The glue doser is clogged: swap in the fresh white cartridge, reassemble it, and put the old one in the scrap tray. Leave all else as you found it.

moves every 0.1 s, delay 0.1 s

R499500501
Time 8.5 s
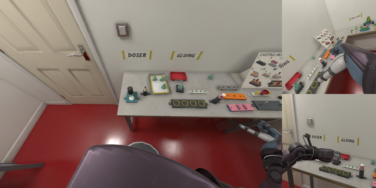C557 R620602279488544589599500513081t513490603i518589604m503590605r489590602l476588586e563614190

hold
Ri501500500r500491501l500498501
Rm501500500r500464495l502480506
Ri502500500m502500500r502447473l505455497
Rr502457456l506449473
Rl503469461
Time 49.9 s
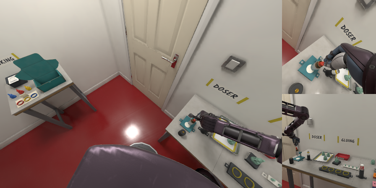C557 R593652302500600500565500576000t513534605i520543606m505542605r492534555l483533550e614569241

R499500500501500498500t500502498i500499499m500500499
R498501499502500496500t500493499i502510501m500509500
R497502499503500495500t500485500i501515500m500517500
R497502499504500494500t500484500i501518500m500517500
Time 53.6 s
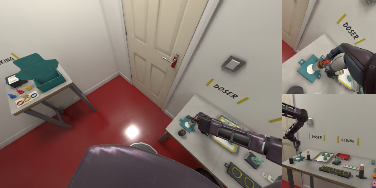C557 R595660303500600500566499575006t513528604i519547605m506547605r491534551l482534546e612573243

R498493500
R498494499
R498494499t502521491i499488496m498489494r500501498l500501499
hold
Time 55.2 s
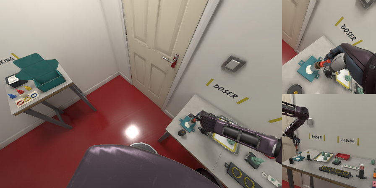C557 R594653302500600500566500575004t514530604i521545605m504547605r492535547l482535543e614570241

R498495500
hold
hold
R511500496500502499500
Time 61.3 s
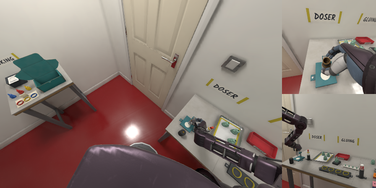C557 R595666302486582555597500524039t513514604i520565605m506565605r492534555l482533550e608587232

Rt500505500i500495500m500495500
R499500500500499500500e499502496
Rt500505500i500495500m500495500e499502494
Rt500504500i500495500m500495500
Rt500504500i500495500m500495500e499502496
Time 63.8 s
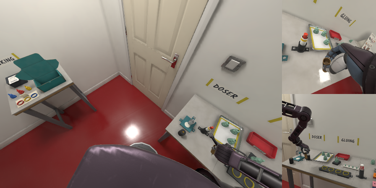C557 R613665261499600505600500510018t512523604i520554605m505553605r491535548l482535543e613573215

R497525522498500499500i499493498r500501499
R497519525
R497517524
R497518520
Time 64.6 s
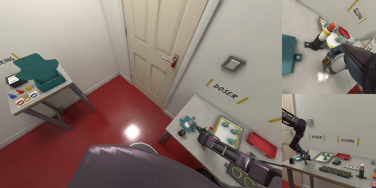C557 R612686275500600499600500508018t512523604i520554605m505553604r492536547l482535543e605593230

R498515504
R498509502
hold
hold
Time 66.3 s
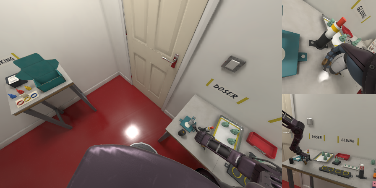C557 R612691277500600499600500509019t512522604i520554605m505554605r492536547l482535543e602597233

R499499500t500492500i500509500m500509500r500500501l500500501
R499494501t501492500r500499503l500499503
R499483501t501495500r500497504l501498504
R500472501502500500500t501499500r500499505l500499504
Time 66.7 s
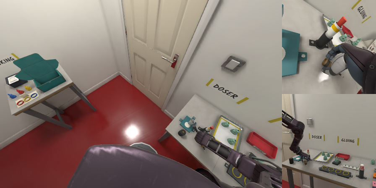C557 R612691277500600499600500509035t512515604i520562605m505563605r492535548l482535544e602596232

R506461504509502501500
R513453509517503501500r500501503l500500502
R519454515526502502500r500500502
R523462518531502502500r500500502l500500501
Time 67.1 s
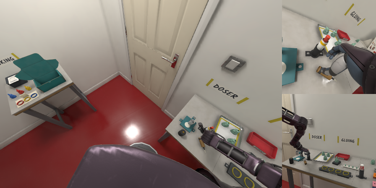C557 R615675280500599513600500507038t513514604i520564605m505564605r492534553l482533548e608587226

R520481518526502501500l500500501
R513501516518502501500e498505501
R505515513509501500500
R500520509503500500500l501500501
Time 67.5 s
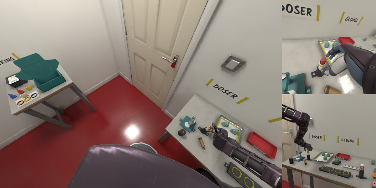C557 R623666288498588547600500504037t513514604i520564605m505564605r492534555l482533549e611581220

R499515504
hold
hold
hold
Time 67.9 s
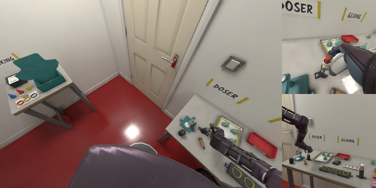C557 R623672291498587550600500504037t513514604i520564605m505564605r492534555l482533550e608586222

Rt500505500i500496500m500496500
R499500500500499500500e498503495
Ri500496500m500496500e497505494
Rt500504500i500496500m500496500
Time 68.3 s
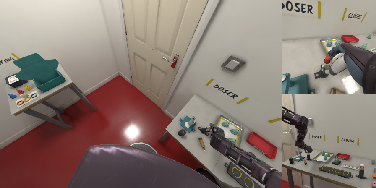C557 R623672290498587550600500505030t513518604i520561605m505561605r492534555l482533550e608587222

Ri500496500m500496500
Rt500503500i500496500m500496500
R499499500500499500500t500504500i500496500m500496500
Ri500496500m500496500
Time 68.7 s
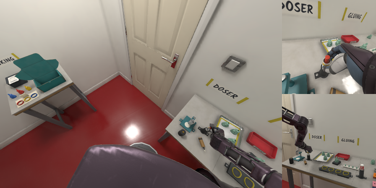C557 R623672290498587550600500505022t513521604i520556605m505556605r492534555l482533550e608587221

Rt500501500i500496500m500496500
R499497500i500499500m501500500
R499486501t500507498i499498499m500499499l500500499
R499472501t501514496i499496498m500496498r500500497l500500498
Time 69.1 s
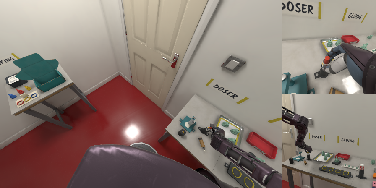C557 R623671290497587550600500506020t513521605i520554605m505554605r492534555l482533550e608587221

R499458501500501500500t501516496i499493498m500494498
R498449501t502514496l501500498
R491448504499498500500i499492498m500493497r500500498l501500498
R481452508499495500500r500500498
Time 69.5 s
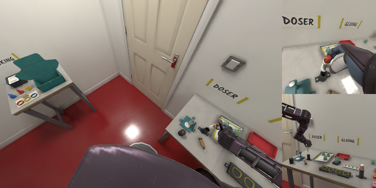C557 R623652291498587550600500505017t513525604i520555605m506554605r492534553l483533548e612576217

R466470515498491499500r500500498l500500498
R454488520497487499500r500500498l500500498
R450499523497485500500
R454504521497486500500r500500498l500500498e495519519
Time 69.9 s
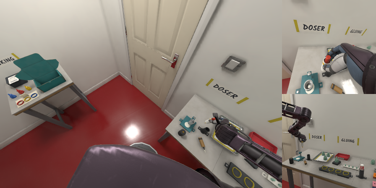C557 R607642297491589545598500520017t513525604i520555605m506554605r492534550l482533545e614572217

R467509515498490499500
R479511509499494499500
R490508503r500501499l500501499
hold
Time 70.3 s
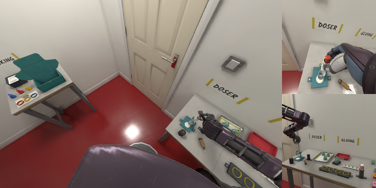C557 R595646302486590541595500532017t513525604i520555605m506554605r492534548l482533544e611580223

R499500500
hold
Rr499501499l500501499
hold
R499506500
R498516499500500499500
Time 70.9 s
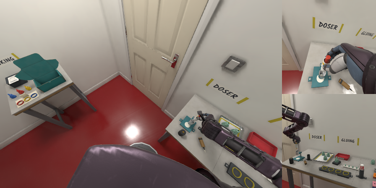C557 R595646303486590542595500532017t513525604i520555605m506554605r491536547l482535543e611581224

R498523499
R499525499500500499500
R499526499
R499524500
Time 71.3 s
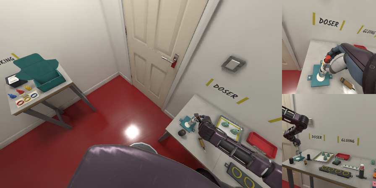C557 R594655302487590542595499532017t513525604i520555605m506554605r491536547l482535542e609586225

R499521500
R499516500
R499512500
R499510500
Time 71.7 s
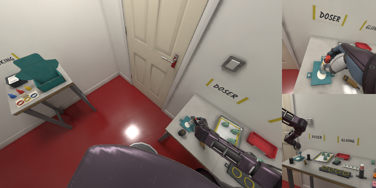C557 R595664302487590542595499532017t513525604i520555605m506554605r491536547l482535542e606591226

R499507500
hold
R499502500
hold
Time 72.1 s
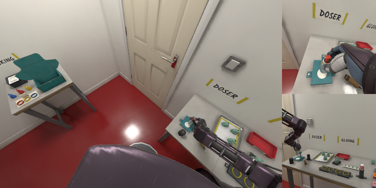C557 R595666302487590542595498532017t514525604i520554605m506554604r491536547l482535542e605593226

hold
R499500501500500500500
hold
hold
hold
R499500501
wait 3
R499501500t500509498i499495499m499496499
R499502500500499500500t500503500i500498500m500499500
R499503500t500499500i500501500m500501500
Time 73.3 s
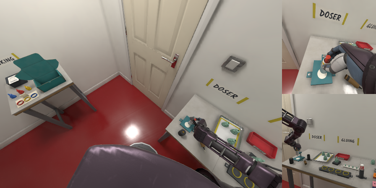C557 R595666302487590542595498532017t514524604i520554605m505554604r491536547l482535542e605593226

R499502500499499500500t500497500i500503500m501504500
R499500500t500495500i500506500m500506501
R500495500t499482500i500518500m500520501r500498502l500499501
R500483498t499485500i500515500m499523501r500498505l500498504
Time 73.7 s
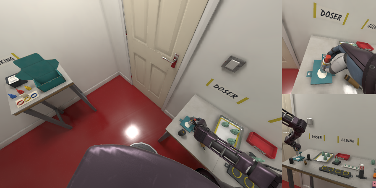C557 R595667302487590541594499534023t514521604i520558605m506556604r491536547l482535542e605592226

R499471495499498499500m500514500r500499504l501497504
R495468491496485498500m500502500r500500503l501499505
R491471489493470496500r500500502
R487481489492462495500
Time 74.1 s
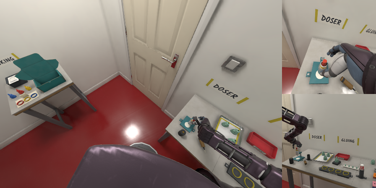C557 R594657300484591538591498542055t513507604i520573606m505575605r491534551l482532547e609585222

R485490490492460493500r500500502l500500502
R485496491493459492500m500499500
R484499491494458491500r500500502
R484502491495458490500
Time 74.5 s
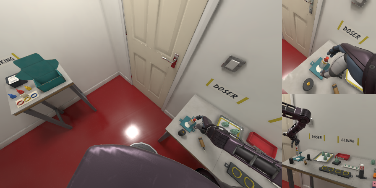C557 R588651295479597515553498585054t512506604i520573605m506573605r491534554l482533550e614573219

R484505491497460490500
R484511492499461490500e502496510
R486518492500464490500e501500515
R489523493500470492500
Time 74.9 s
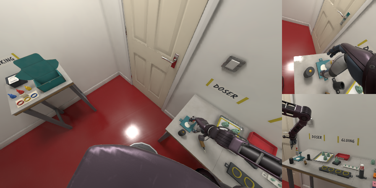C557 R582654290489599500495499600054t512506604i520573605m506573605r491534555l482533550e615570221

R491527494501478494500
R493530496501485496500
R494533497501489497500
R497531498500494498500
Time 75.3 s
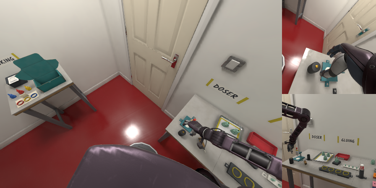C557 R578665287499600499461500592054t512506604i520573605m506573605r491534555l482533550e614574227

R498527499500498499500
R498517500500499500500
hold
hold
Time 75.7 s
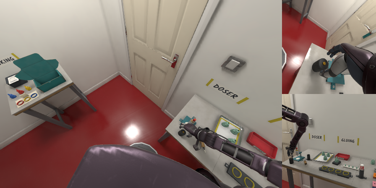C557 R578677287500600500455500589054t512506604i520573605m506573605r491534555l482533550e610582230

hold
R499509499t500506500i500495500m500495500
R499519499
R499521500m500495500
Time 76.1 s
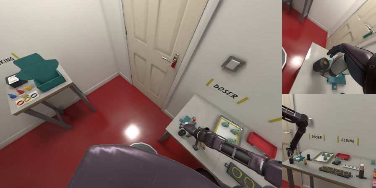C557 R578680287500600500455500589049t513509604i520570606m505570605r491534555l482533550e610583230

R499518500t500504500i500495500m500495500
R499511500t500504500i500495500m500495500
R499503500500499500500t500504500i500495500m500495500
Rt500504500i500494500m500495500
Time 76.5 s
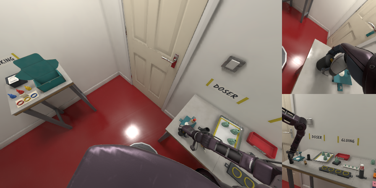C557 R578686287500600500455500589038t513514604i520564606m505564605r491534555l482533550e607589231

Rt500499500i500494500m500499500
Ri500497500
R499497501500498500500t501508499i499497499m500496499
R499485501500492500500t501518497i499495499m500492498r500500498l501500498
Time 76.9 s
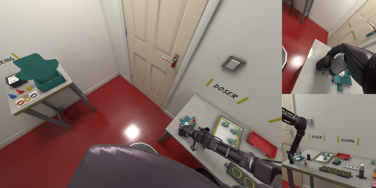C557 R578686287500600499454500589036t512512604i520560606m505562605r491534555l482533550e607589231

R498473501500485500500t501514498i499496499m500495499
R498469501500478500500t501514498i499494499m500494498r500500497
R499468500500473500500t501515497i499492498m499492497l501500498
R500468500500471500500t501518496i499491498m499491497r500500498e506458531
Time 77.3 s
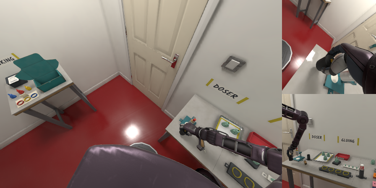C557 R577675287500600500433500574033t513516604i520561606m506562605r492534553l483533548e611578239

R500465500500466500500t501520495i499490498m500490497r500500498l500500498e502460529
R499459500499459500500t501521495r500500498l500500498e500463524
R500455501499454500500r500500498e500468515
R504458503499452499500r500501498l500500498e499480510
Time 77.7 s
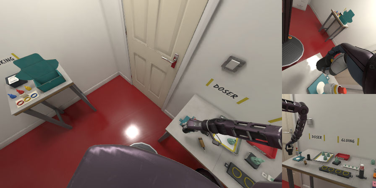C557 R577659287499600501404499529032t513516604i520560605m506561605r492534550l482533546e613560250

R510464509499451499500e497495509
R518472516499450499500e493506516
R525482523499450499500e485509532
R530491530499451499500m499490497r500501499l500501499e476507546
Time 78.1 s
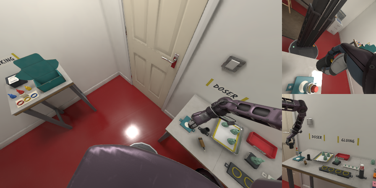C557 R584645292500600501409500458032t512516604i520560605m506561605r492534549l482533544e612556255

R527501529499452499500e471510547
R518513521499455499500e469513542
R509522511500464500500e472513533
R503525504500476500500r500501499l500501500
